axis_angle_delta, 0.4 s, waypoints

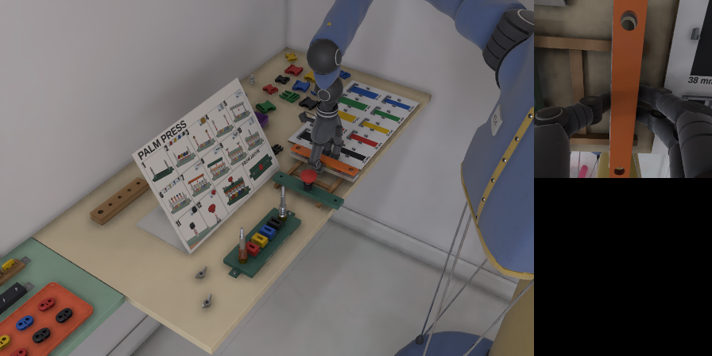R 485 -380 25, -1 -2 -100, -54 -84 2, 26, tips 0 -25 175, 15 24 178, -15 24 178. Camera 604 997 1156, 3 -76 -65, -100 -3 0

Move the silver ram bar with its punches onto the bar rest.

position: 0.0 0.0 -0.1; gripper: 3.5; thumb: 0.0 -0.5 0.0; index: 0.0 0.5 0.0; middle: 0.0 0.5 0.0
